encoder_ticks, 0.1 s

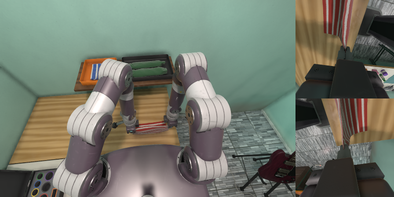R joints -2 39 32 114 101 0 172, 316 -181 938, -9 -1 -100, 100 -1 -9, 2. L joints -27 50 14 122 -14 -3 -50, 311 60 935, -4 1 -100, -100 -1 4, 6. Torso joints 867. Base. Head -6 56. Camera 14 -8 1731, 55 -6 -83, -10 -99 0
2025,2492,2408,3346,3192,2045,4003,2,1745,2617,2203,3431,1894,2014,1484,6,867,0,0,2048,1982,2685

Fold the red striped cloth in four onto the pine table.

2023,2529,2414,3339,3195,2044,4001,3,1735,2655,2195,3447,1854,1981,1529,0,867,0,0,2048,1984,2685
